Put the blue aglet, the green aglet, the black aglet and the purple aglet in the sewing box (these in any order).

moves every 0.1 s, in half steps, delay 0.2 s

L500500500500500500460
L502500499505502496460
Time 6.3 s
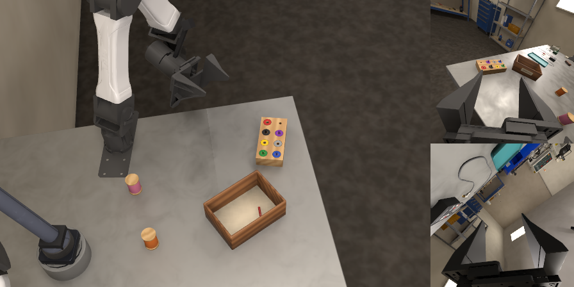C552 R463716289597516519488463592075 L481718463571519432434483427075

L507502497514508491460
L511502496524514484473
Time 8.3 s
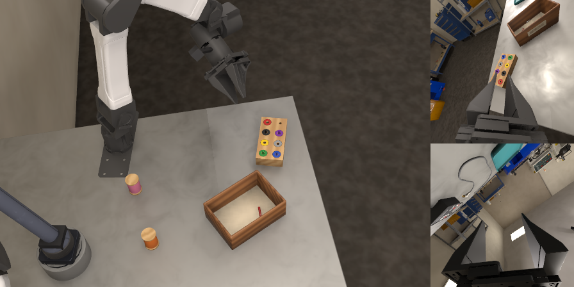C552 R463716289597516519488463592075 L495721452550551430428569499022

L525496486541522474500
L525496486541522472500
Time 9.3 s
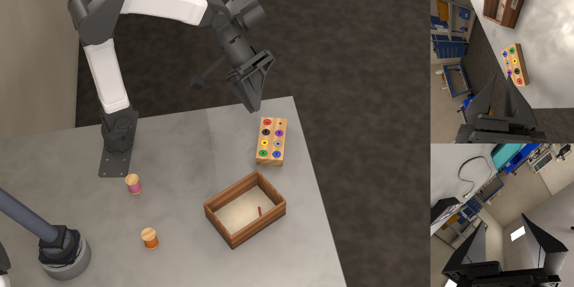C552 R463716289597516519488463592075 L502722444550567445461574555022

L516504479538522477500
L513504478538522475500
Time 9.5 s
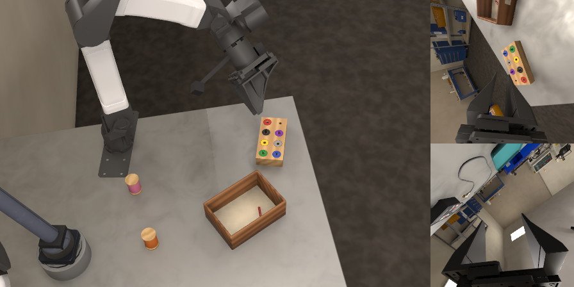C552 R463716289597516519488463592075 L503722443551569449470570565022

L513504478538522475500
L513504478538522475500
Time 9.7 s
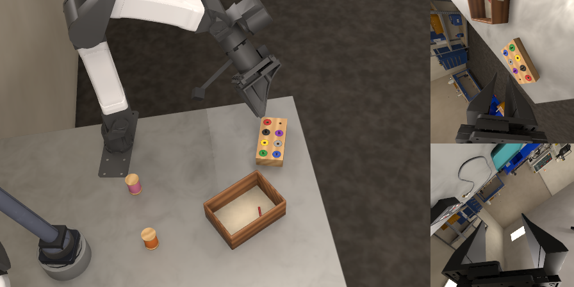C552 R463716289597516519488463592075 L505723440553571454481563575022

L514502480538522475500
L514502480538522475500
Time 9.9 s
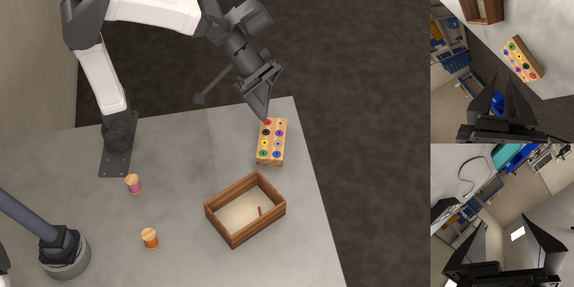C552 R463716289597516519488463592075 L506723438555572458490555583022

L514500480539522474500
L516500479539522474500
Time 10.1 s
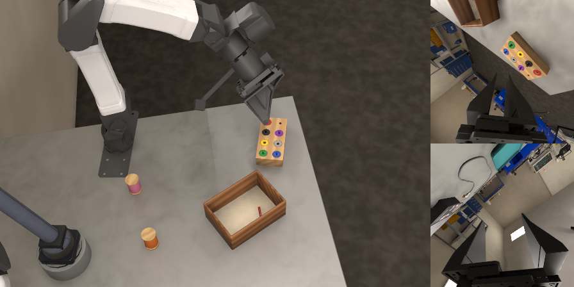C552 R463716289597516519488463592075 L507723437557573461497549587022

L516498479538522475500
L515500477538522475500
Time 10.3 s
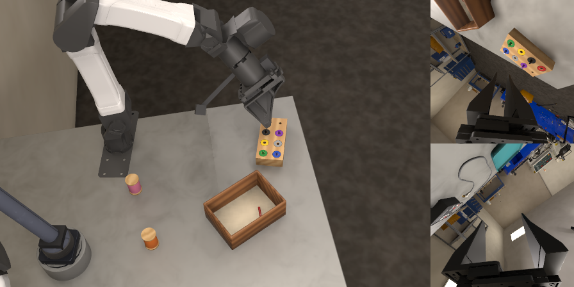C552 R463716289597516520488463592075 L509723435559573465506539592022

L513500478538522475500
L513506478538522475500
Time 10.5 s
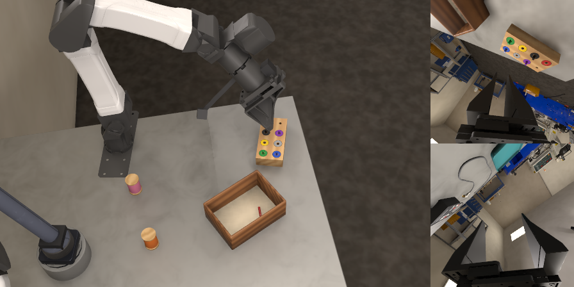C552 R463716289597516519488463592075 L510724433563572470516526595022

L512512481536522476500
L511526483529518480500
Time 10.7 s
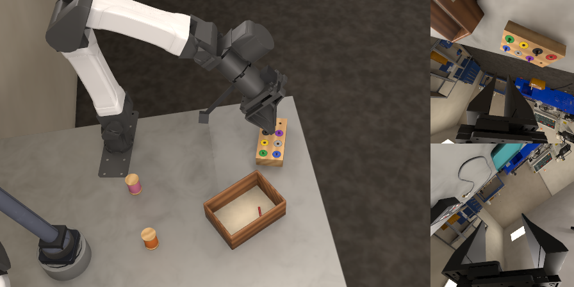C552 R463716289597516520488463592075 L511724432565571473521517596022

L508540486521512488500
L507542491512508493500
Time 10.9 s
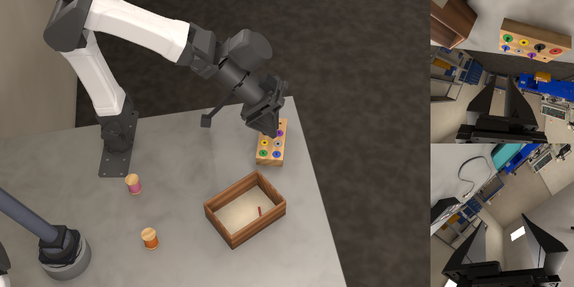C552 R463716289597516519488463592075 L512727430568569476529505596022

L504536494
L501526497
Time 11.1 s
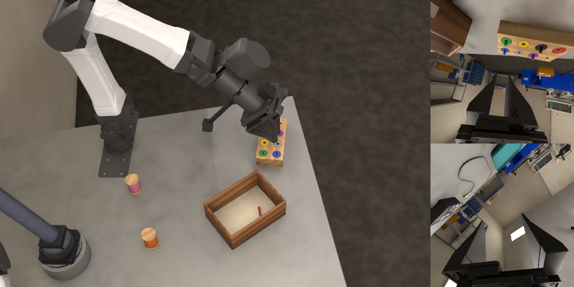C552 R463716289597516519488463592075 L513729429569568476531502595022

hold
hold
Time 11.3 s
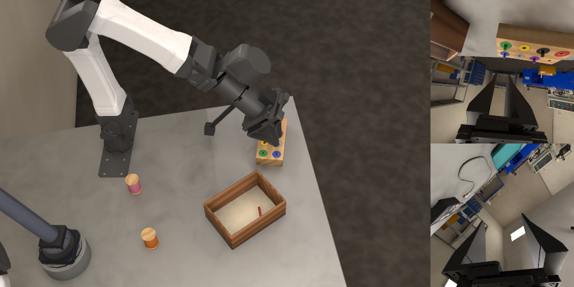C552 R463716289597516519488463592075 L513730429569568476531502595022

hold
L497528499
L497544497504502500500
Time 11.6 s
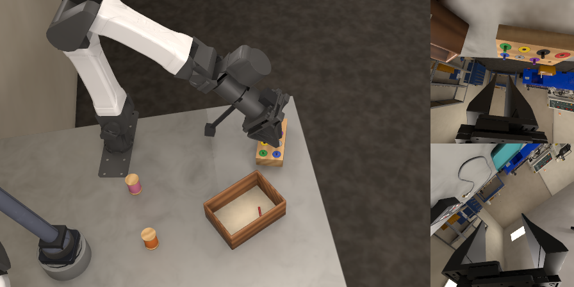C552 R463716289597516519488463592075 L513731429569568476531502595022

L494554496
L496552495504502500500
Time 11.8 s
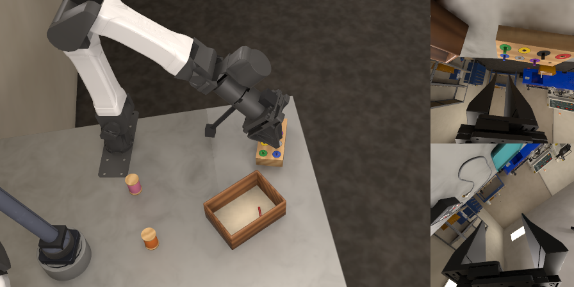C552 R463716289597516519488463592075 L513733429569568477531501595022

L497540497504500500500
L497530497
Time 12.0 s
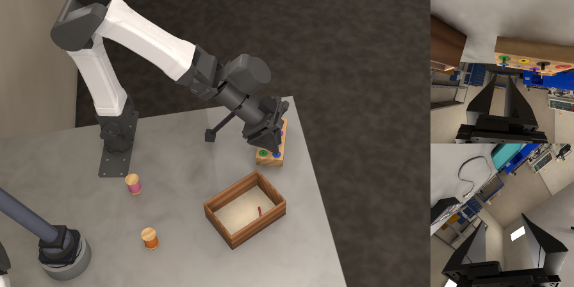C552 R463716289597516519488463592075 L513737428569569477531501595022

hold
hold
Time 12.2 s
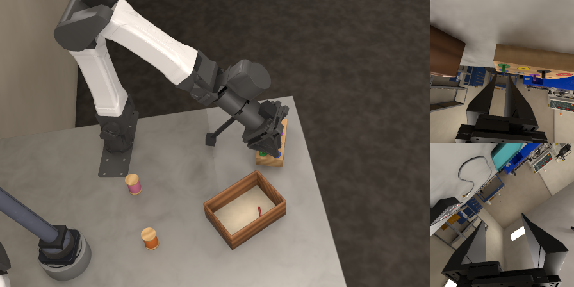C552 R463716289597516519488463592075 L513739428569569478531500595022

hold
L497510499503500501478
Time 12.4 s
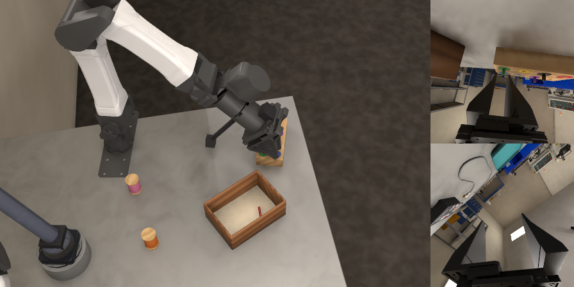C552 R463716289597516519488463592075 L513740428569568478531499595022

hold
hold
hold
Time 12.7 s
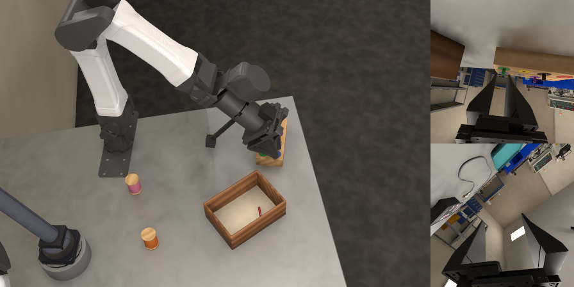C552 R463716289597516519488463592075 L513740428570568478531499595004

hold
hold
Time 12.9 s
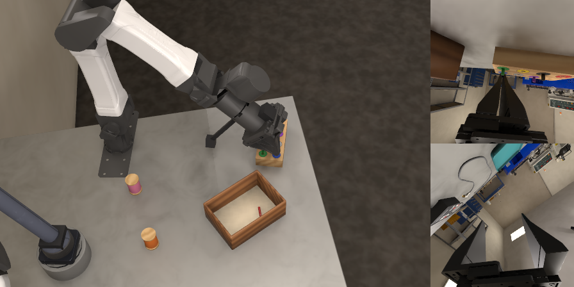C552 R463716289597516519488463592075 L513740428570568478531499595004

hold
L497506499
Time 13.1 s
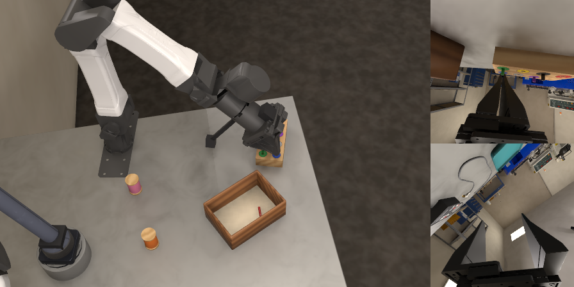C552 R463716289597516519488463592075 L513740428570568478531499595004

L502488499500502500500
L506466498499500498500
L507444497
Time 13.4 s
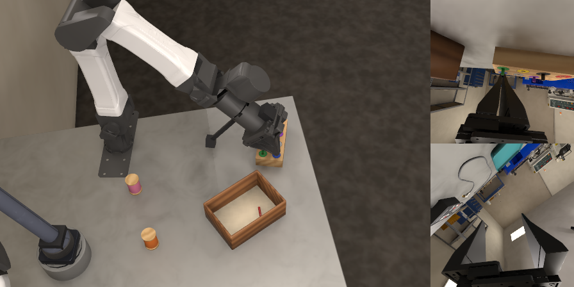C552 R463716289597516519488463592075 L513739428569569478531499595004

L506426493
L493416471500504496500
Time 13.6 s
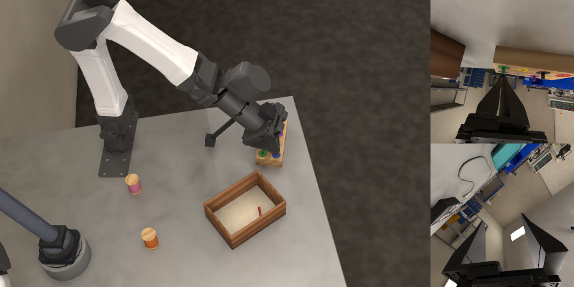C552 R463716289597516519488463592075 L513736428569569478531499595004

L473418442500508500500
L455434415501514504500
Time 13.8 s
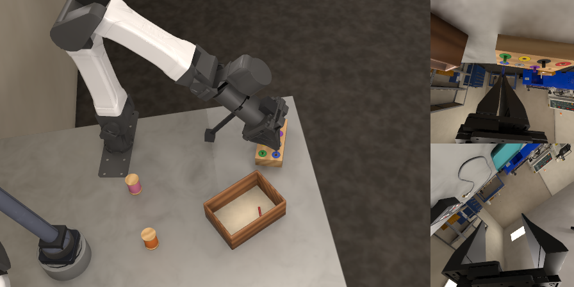C552 R463716289597516519488463592075 L513731427569569478531499595004

L443452400503518507500
L436472394504522509500
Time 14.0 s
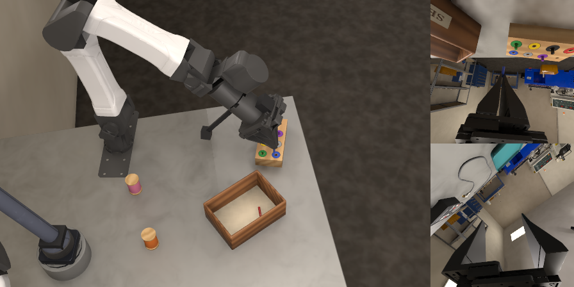C552 R463716289597516520488463592075 L508725418567570475536499593004

L436486394504524509500
L440494399503520507500
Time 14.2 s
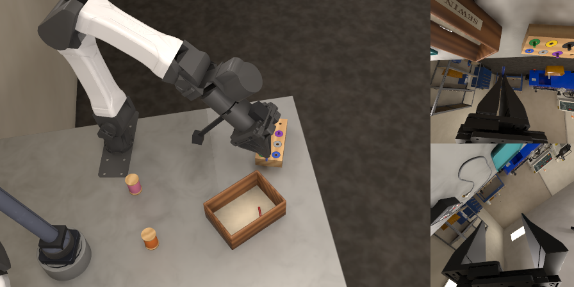C552 R463716289597516519488463592075 L504724411563572472541499591004

L445502407503518507500
L458518428
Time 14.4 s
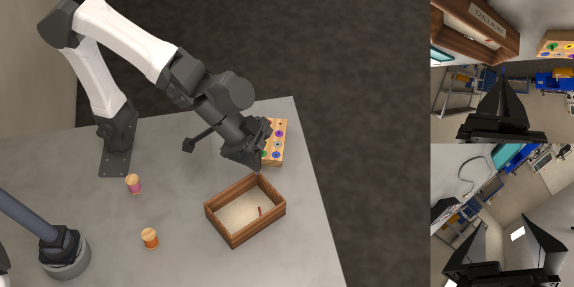C552 R463716289597516519488463592075 L498723403559574468547500588004

L468532455502506506500
L481528473
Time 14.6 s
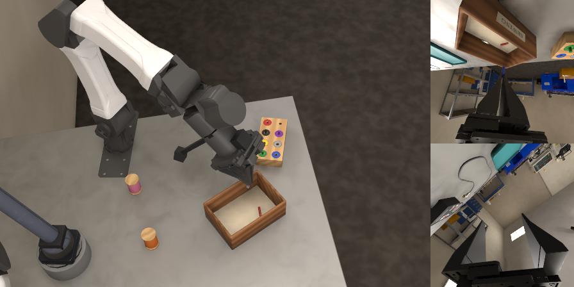C552 R463716289597516519488463592075 L494724396557575466551500586004

L489524487
L493518494503500501500
